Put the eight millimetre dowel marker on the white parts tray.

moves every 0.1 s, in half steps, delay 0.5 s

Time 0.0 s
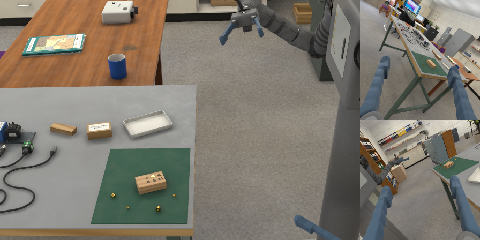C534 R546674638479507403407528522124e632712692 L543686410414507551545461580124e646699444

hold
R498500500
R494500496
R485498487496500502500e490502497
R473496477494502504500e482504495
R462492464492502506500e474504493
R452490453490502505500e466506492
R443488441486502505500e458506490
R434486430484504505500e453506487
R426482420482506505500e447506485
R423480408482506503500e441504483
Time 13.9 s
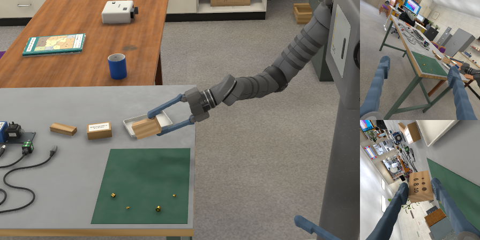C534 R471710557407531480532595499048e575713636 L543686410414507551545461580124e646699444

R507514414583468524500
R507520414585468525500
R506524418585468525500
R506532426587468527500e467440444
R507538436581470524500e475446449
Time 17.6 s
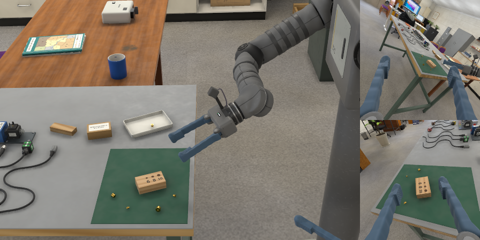C534 R490702520413540472470500595079e552686621 L543686410414507551545461580124e646699444

hold
hold
hold
hold
hold
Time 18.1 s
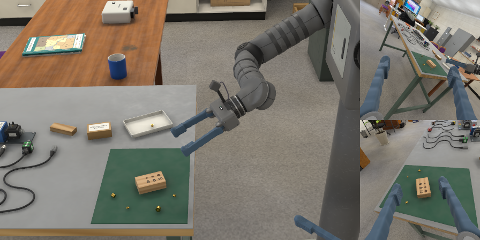C534 R491699520413541472470500595079e552685621 L543686410414507551545461580124e646699444

hold
hold
hold
hold
hold
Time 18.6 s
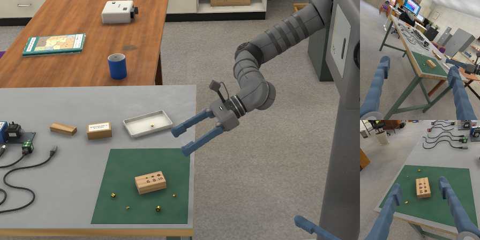C534 R491699520413541472470500595079e552685621 L543686410414507551545461580124e646699444

done
